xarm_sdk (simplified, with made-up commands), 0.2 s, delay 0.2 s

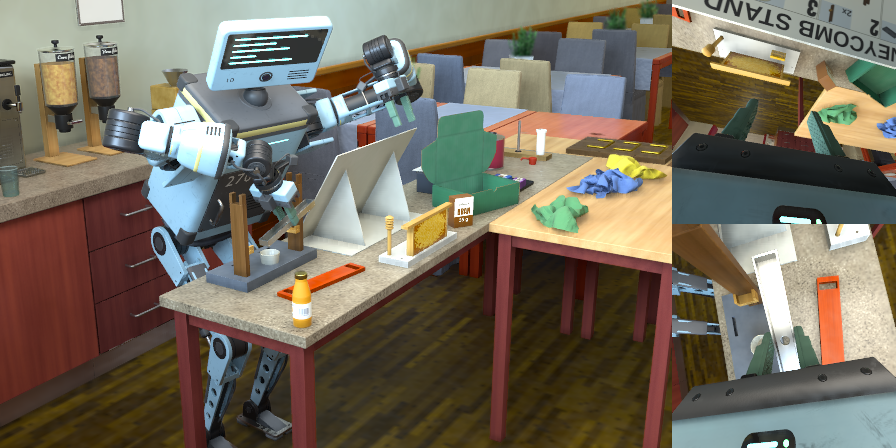R 453 -176 154, -9 52 -85, 99 17 0, 29. L 452 281 339, 40 8 -91, -18 98 1, 69. Base. Camera 1958 -1553 791, -66 68 -31, 72 69 -1
right.set_servo_cartesian([452.6, -175.7, 153.7, 179.7, -31.9, 100.1])
right.set_gripper_position(221)
left.set_servo_cartesian([451.8, 281.0, 339.1, 179.6, 24.3, -169.9])
left.set_gripper_position(535)
base.move(0.0, 0.0, 0.0)

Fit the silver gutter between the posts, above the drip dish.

right.set_servo_cartesian([435.1, -179.4, 153.6, 179.7, -31.9, 100.1])
right.set_gripper_position(192)
left.set_servo_cartesian([451.9, 280.8, 339.2, 179.6, 24.3, -169.9])
base.move(-0.2, -0.1, 0.0)
